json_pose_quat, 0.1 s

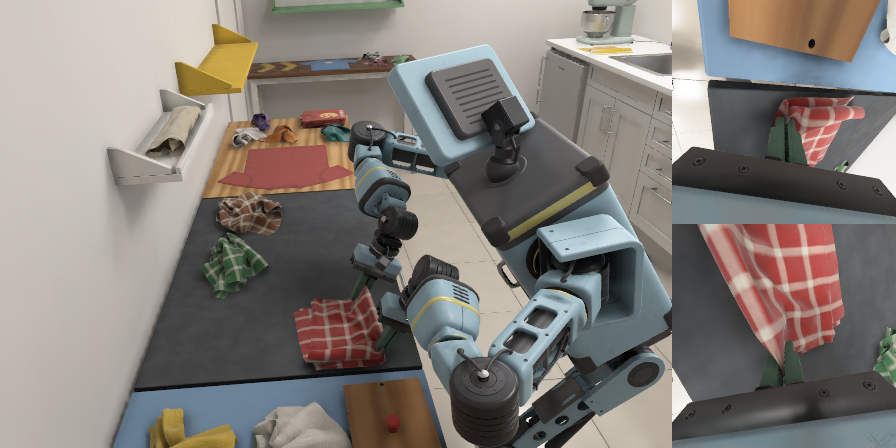R 456 -36 829, 48 10 -87, 87 1 49, 5. L 419 148 828, 47 -12 -88, 88 0 47, 2. Base. Camera 548 1049 1600, -4 -88 -46, -100 7 -4
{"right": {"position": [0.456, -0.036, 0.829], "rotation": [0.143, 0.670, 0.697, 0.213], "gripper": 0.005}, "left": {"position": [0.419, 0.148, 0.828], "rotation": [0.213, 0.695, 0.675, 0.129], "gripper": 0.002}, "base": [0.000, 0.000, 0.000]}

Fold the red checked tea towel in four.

{"right": {"gripper": 0.015}, "left": {"position": [0.419, 0.148, 0.829], "rotation": [0.210, 0.695, 0.676, 0.126], "gripper": 0.017}}
